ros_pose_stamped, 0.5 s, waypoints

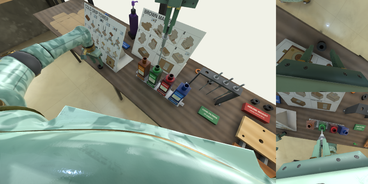R 480 -13 371, 0 0 -100, -10 -100 0, 7. L 529 410 50, 0 0 -100, 19 98 1, 56. Base. Camera 121 14 569, 42 10 -90, 22 -97 0
right_pose: {position: {x: 0.4802, y: -0.0125, z: 0.3709}, orientation: {x: -0.999, y: 0.050, z: 0.002, w: 0.001}}
right_gripper: {position: 0.0067}
left_pose: {position: {x: 0.5291, y: 0.4103, z: 0.0502}, orientation: {x: 0.097, y: 0.995, z: 0.003, w: 0.002}}
left_gripper: {position: 0.0558}
base: {forward: 0.0000, left: 0.0000, turn_left: 0.000}

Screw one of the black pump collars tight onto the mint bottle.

right_pose: {position: {x: 0.4815, y: -0.0135, z: 0.3378}, orientation: {x: -0.999, y: 0.049, z: 0.002, w: 0.001}}
right_gripper: {position: 0.0041}
left_pose: {position: {x: 0.5307, y: 0.4090, z: 0.0217}, orientation: {x: 0.097, y: 0.995, z: -0.003, w: -0.001}}
base: {forward: 0.0000, left: 0.0001, turn_left: 0.000}
